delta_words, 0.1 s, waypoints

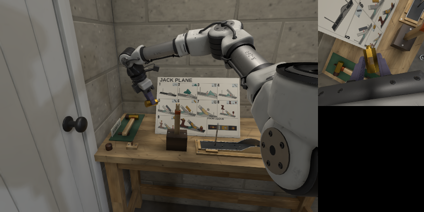R -42 285 742, 35 91 23, 50 2 -87, 30. Base. Camera 1294, -1 39 92, 100 1 0

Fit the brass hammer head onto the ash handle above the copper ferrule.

R right 22 up 18 near 19 cw 10 close 29 B500500500
